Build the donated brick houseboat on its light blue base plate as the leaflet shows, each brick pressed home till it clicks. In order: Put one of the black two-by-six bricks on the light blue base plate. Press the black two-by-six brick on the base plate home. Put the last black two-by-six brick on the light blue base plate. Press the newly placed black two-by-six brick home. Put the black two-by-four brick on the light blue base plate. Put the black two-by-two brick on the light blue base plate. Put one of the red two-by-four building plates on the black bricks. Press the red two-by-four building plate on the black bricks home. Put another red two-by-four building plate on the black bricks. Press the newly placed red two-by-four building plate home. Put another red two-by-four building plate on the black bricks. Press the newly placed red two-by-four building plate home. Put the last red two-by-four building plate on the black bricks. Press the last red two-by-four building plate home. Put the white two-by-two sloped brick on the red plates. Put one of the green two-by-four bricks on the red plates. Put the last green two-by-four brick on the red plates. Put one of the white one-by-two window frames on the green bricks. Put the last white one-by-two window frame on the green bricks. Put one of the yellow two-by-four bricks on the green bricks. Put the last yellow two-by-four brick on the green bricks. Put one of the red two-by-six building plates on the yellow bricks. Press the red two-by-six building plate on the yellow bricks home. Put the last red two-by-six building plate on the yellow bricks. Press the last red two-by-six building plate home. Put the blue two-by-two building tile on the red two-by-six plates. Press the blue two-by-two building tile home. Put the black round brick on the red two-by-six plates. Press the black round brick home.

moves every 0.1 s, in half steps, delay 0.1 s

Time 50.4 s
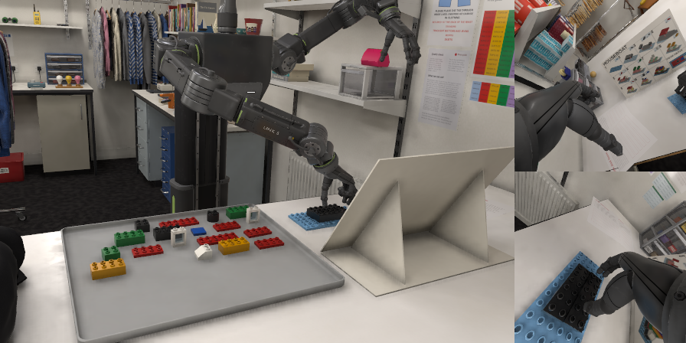C517 R558606527500600501591500542054t513508604i520573605m505576605r492534556l482532551e468536523 L601514579500600500441500581081t513510603i518411604m503411605r489410602l476412586e581477673

Rt500504500i500495500m500495500
Rt500504500i500495500m500495500
Rt500504500i500495500m500495500
Rt500504500i500495500m500495500
Rt500504500i500495500m500495500
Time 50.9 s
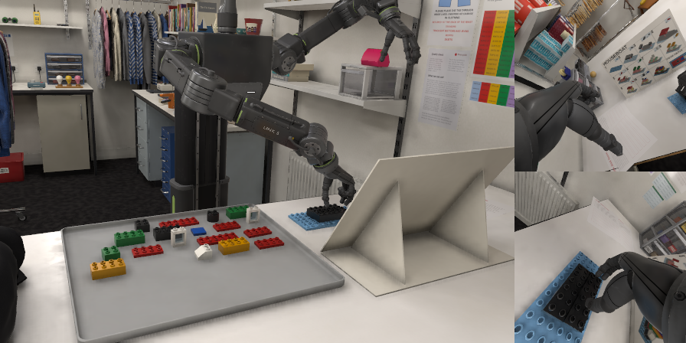C517 R558606527500600501591500542041t513513604i520565605m505568605r492534556l482532551e468536523 L601514579500600500441500581081t513510603i518411604m503411605r489410602l476412586e581477673

Rt500504500i500495500m500495500
Rt500504500i500495500m500495500
Rt500504500i500495500m500495500
Rt500504500i500495500m500495500
Rt500504500i500495500m500495500
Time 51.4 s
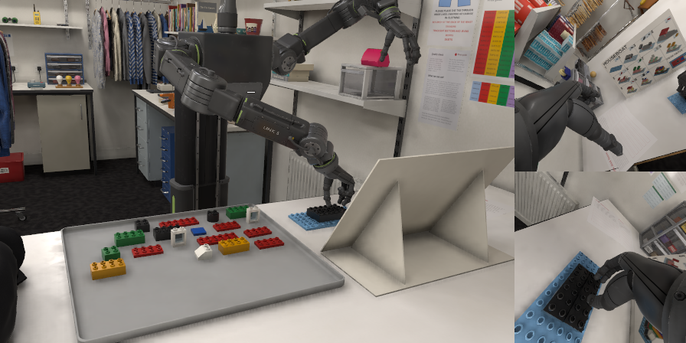C517 R558606527500600501591500542027t513519604i520557605m505560605r492534556l482532551e468536523 L601514579500600500441500581081t513510603i518411604m503411605r489410602l476412586e581477673

Rt500504500i500495500m500495500
Rt500504500i500495500m501495500
Rt500504500i500495500m501495500
Rt500504500i500495500m500495500
Rt500505500i500495500m500495500
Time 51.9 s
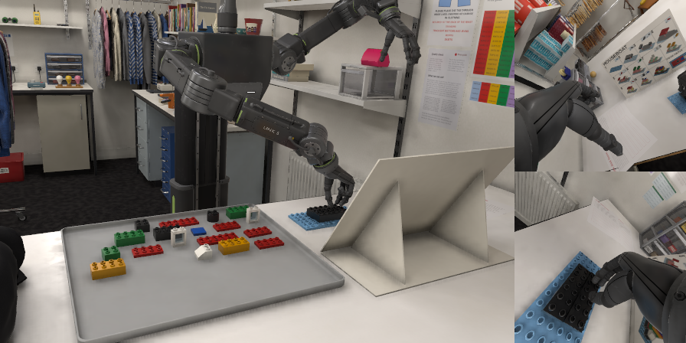C517 R558606527500600501591500542013t513525605i520549605m506553605r492534556l482532551e468536523 L601514579500600500441500581081t513510603i518411604m503411605r489410602l476412586e581477673

Rt500505500i500494500m500495500
Rt500505500i500495500m500495500
Rt500505500m500495500
Rt500505500m500495500
Rt500505500m500496500
